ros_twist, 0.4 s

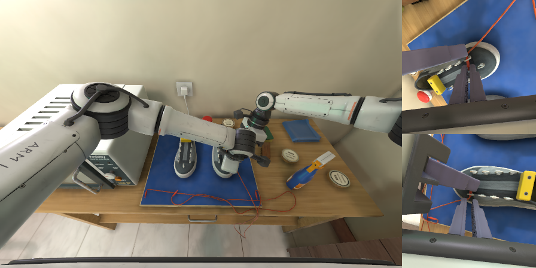R 465 -153 96, -27 26 -93, 96 2 -27, 11. L 461 -107 96, 38 -2 -92, -88 31 -37, 5. Base. Head 0 49. Camera 148 0 612, 66 0 -75, 0 -100 0

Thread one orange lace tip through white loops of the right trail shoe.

right_twist: {linear: {x: 0.004, y: 0.009, z: 0.041}, angular: {x: 0.04, y: -0.09, z: 0.00}}
right_gripper: {position: 0.018}
left_twist: {linear: {x: 0.004, y: 0.049, z: 0.035}, angular: {x: 0.14, y: 0.00, z: 0.02}}
left_gripper: {position: 0.000}
cmd_vel: {linear: {x: 0.000, y: 0.000}, angular: {z: 0.000}}
head: {pan: 0.00, tilt: 0.00}
